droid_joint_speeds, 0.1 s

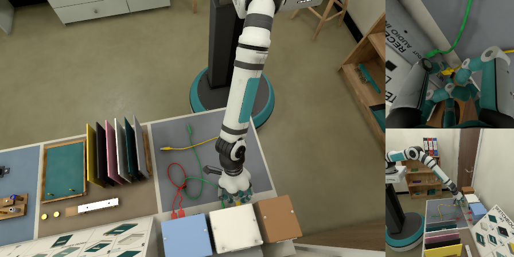R joints 25 68 68 40 24 -152, 774 -257 50, 48 6 -87, -7 100 3, 26, tips 0 -23 147, 26 -8 108, 12 17 147, -12 16 147, 20 6 93. Torso joints 733. Base. Camera 867 -400 927, -40 4 -91, 19 98 -4

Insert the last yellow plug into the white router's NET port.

[0.11, -0.56, 0.76, 0.25, -0.14, -0.20, 0.84, 0.000, 0.000, 0.000, 0.000, 0.000, 0.000, 0.000, 0.000, 0.000, 0.000, 0.000, 0.000, 0.000, 0.000, 0.000, -0.001, 0.000, 0.000, 0.00]
